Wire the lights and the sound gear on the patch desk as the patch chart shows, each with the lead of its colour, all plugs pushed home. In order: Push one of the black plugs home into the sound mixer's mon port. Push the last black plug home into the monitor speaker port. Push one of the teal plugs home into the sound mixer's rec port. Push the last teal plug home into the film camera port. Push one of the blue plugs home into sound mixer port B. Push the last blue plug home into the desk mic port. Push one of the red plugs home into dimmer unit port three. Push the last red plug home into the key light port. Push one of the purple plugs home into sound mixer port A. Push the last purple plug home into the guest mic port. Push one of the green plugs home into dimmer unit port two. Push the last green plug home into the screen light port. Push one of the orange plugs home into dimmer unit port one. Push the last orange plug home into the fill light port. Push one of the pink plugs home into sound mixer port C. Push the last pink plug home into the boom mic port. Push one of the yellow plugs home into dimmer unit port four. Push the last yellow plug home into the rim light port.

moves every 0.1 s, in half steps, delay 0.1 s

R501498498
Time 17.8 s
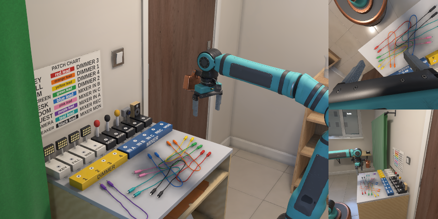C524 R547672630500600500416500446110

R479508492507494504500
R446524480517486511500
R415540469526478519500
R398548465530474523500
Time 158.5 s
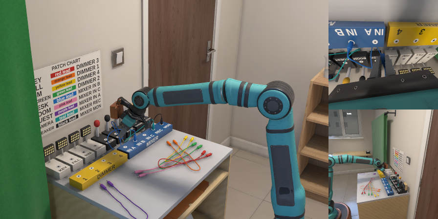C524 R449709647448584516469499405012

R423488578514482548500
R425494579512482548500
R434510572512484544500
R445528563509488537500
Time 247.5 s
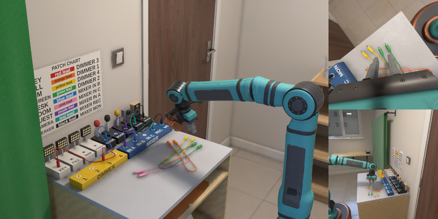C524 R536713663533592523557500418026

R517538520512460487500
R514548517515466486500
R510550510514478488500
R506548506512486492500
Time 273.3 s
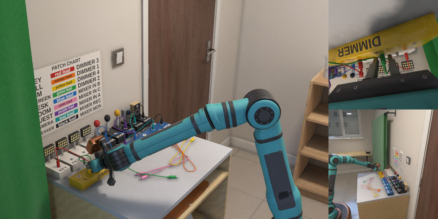C524 R425721601441554560429500429027

R568390475479498479500
R583406493472496472500
R605426500468494467500
R624444504466490466500
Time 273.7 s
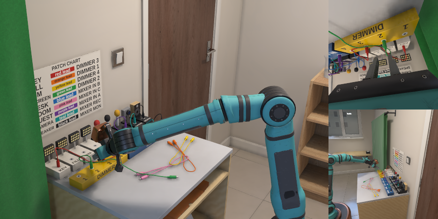C524 R436705597447566553430500429027

R637456504465490464500
R641462504467490462500
R643464505468490462500
R643464504468490461500
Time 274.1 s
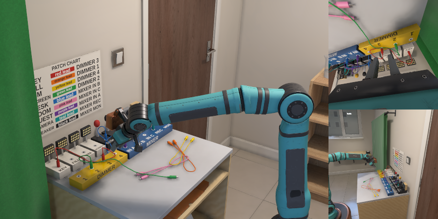C524 R457697598459584536434500425027

R643464506469490461500
R643464506468490459500
R642464506470490460500
R630468507472492464500
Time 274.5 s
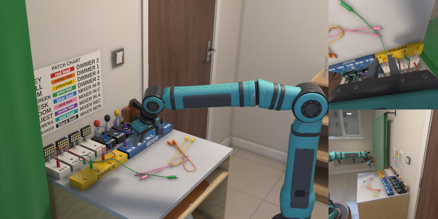C524 R480692599476595519439500421027

R616470507476494468500
R591476505481496474500
R570482504486496478500
R547488503
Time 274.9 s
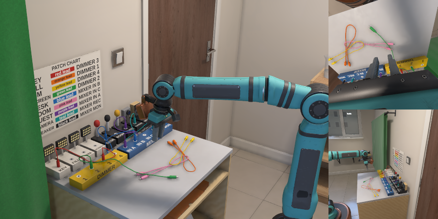C524 R497687599491600505442499419027

R527494503496500491500
hold
hold
hold
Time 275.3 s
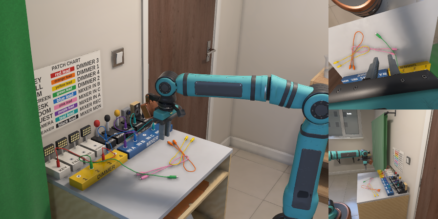C524 R501687600496600502442500418027

hold
hold
R507508500497494495500
R512520496495486489500
R517536496490478482500
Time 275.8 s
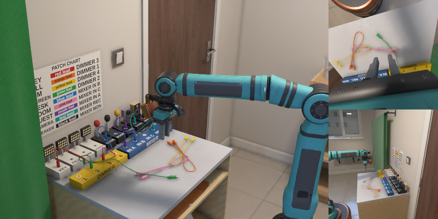C524 R502687600498600501443500417027

R520548494487472477500
R522556493485468472500
R524558493485466469500
R523558493486464469500
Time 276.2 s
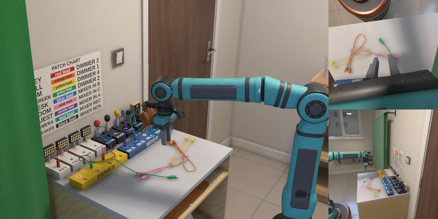C524 R504695599511599495457500410027

R524558494488464468500
R525558492490466469500
R523560494492466469500
R523562494493466467500
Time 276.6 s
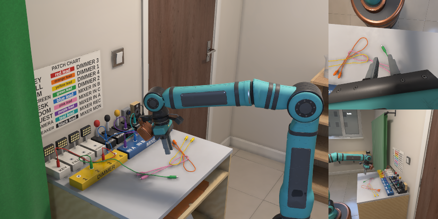C524 R508705598529595493475500403027

R521566493494466466500
R519570493496472468500
R516572496498478470500
R512562497500486476500
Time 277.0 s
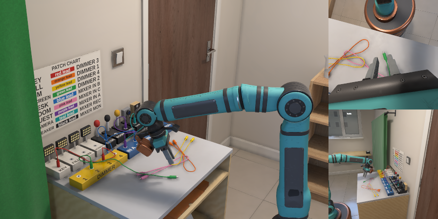C524 R511716597547588497493500400027

R506552500499492482500
R504534498500496490500
R504518500
hold
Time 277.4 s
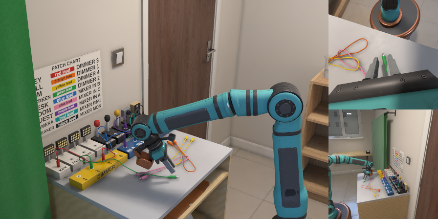C524 R512724597555583499498500400027

hold
hold
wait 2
R500512500500498500500
R500524502
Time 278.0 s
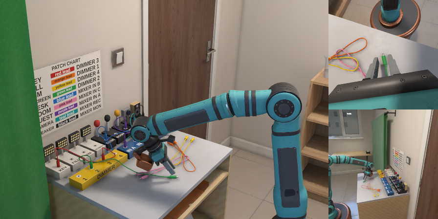C524 R512725597556583499498500400027

R498536502500496500500
R500536502500498500500
R502528500
R502518500
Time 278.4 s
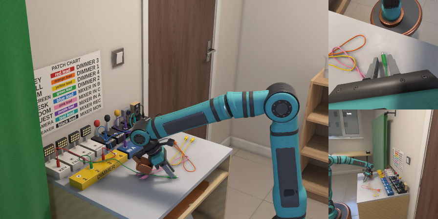C524 R511731597556583500500500400027

hold
hold
hold
hold
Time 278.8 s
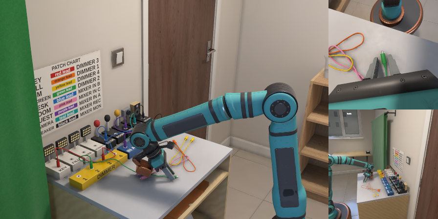C524 R511733597556583500500500400027

R502498498500500500474
hold
hold
hold
hold
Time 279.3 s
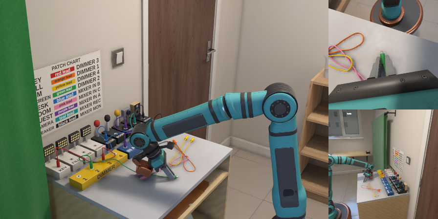C524 R511733597556583500500500400012

hold
R502474500500500508500
R498448502500500518500
R486420510500500532500
R470410520500502542500
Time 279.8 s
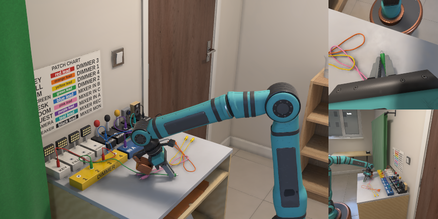C524 R511727597550587500500500400012

R446420532500502548500
R428438542500504550500
R410458553502504550500
R399472559503504552500
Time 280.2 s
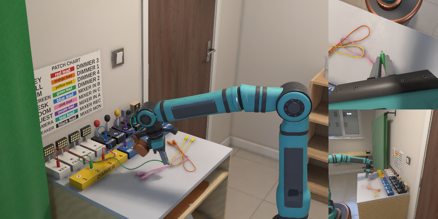C524 R500716604526597499498500400012

R391480562503504552500
R390484565503504552500
R388484565504504552500
R388484566504504552500
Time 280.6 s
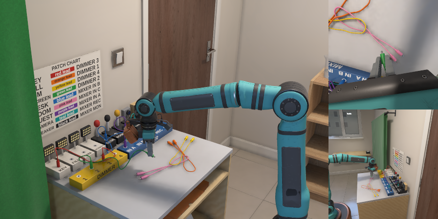C524 R482713614498600500496500400012

R387484565502504554500
R389484565503506554500
R387484566505506554500
R388484565505506552500
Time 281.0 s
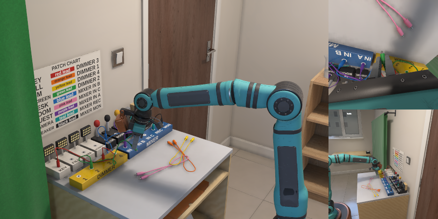C524 R464711624470595502493500400012

R386486566506504552500
R387484565506504554500
R387484565506504554500
R387484566507506554500
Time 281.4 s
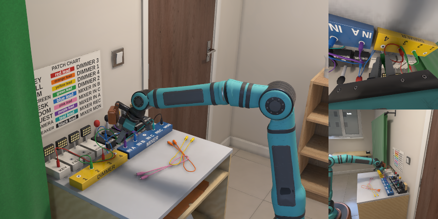C524 R446709635445583505491500400012

R387488565505506552500
R390496565505506552500
R404514558505504546500
R421534549506504538500
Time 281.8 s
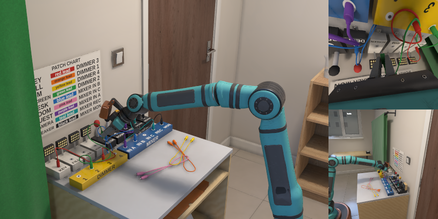C524 R430708643427568508489500401012

R451546532505504526500
R474548517
R493538505
R498522500
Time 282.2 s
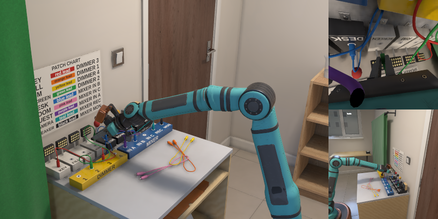C524 R421715649418557511487500401012

R502510498
R502502500
R502500500
hold
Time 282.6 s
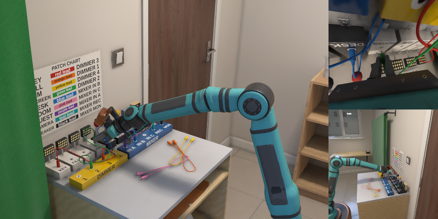C524 R421717649418556511487500401012

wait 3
R502496500
hold
hold
R502502500
R502506500
R502510500
R502510500
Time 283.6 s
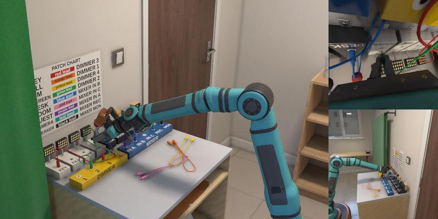C524 R421718649418556511487500401012

R502510500
R502508500
hold
R502504500
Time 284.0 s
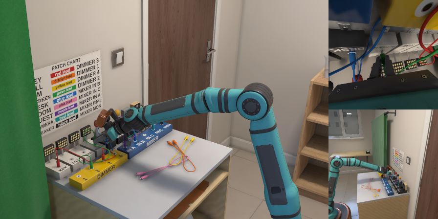C524 R421720649418556511487500401012

hold
hold
hold
R502508500
R500514500
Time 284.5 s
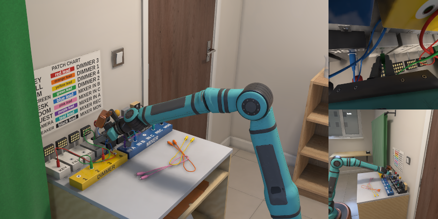C524 R421720649418556511487500401012

R500522500
R500526500
hold
R500520500
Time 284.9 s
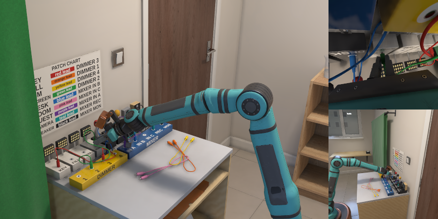C524 R421722649418555511487500401012

hold
hold
hold
R500506500
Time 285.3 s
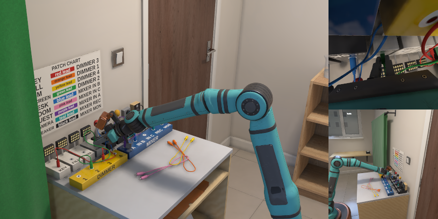C524 R421722649417555512487500401012

R500496500
hold
hold
hold
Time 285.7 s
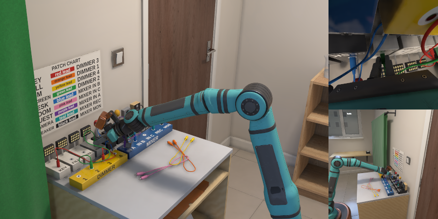C524 R421722649418556511487500401012

hold
R500498500500500502514
hold
hold
hold
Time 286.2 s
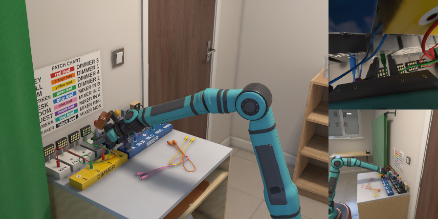C524 R421722649418556511487500401026

R504494499
hold
hold
R502496500
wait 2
R528460496499498496500
R554426493499500492500
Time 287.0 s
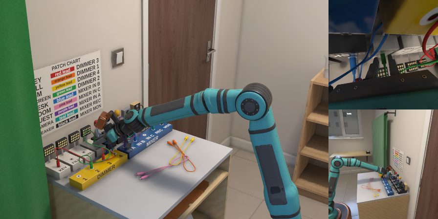C524 R421722649418556511487500401026

R574398492498502484500
R578396496497506474500
R589416502494510467500
R612440509493516461500
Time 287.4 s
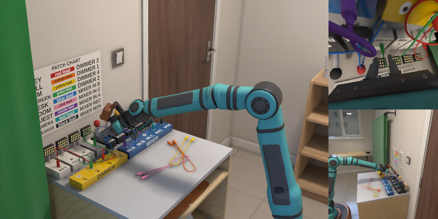C524 R431708648423563511486500401026

R639456509492520461500
R654470508491522461500
R658476507490522461500
R658480508488524460500
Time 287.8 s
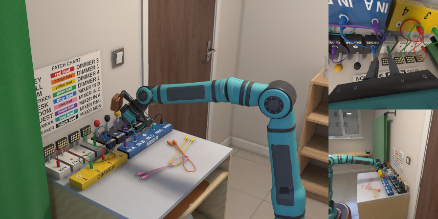C524 R449701649437577514477499403026

R659480507489524459500
R659482506488524460500
R661482506486522460500
R661480507483522461500
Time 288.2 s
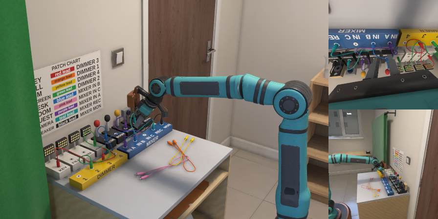C524 R474698650457589516465500407026

R661480507482522462500
R660480504481522463500
R651482504481522465500
R635484503481520469500
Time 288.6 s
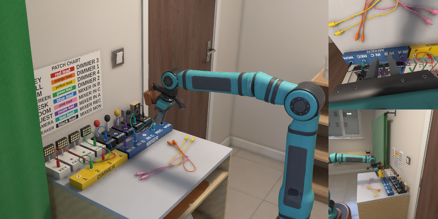C524 R502695652480597511452500412026

R610486504485516474500
R585488501487510480500
R558492501491506487500
R535496498494504492500
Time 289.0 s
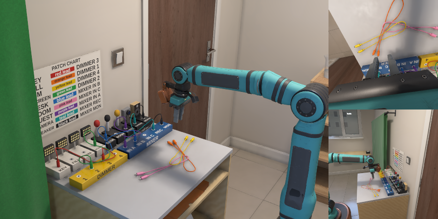C524 R520693653494600504444500417026

hold
hold
hold
R502498499
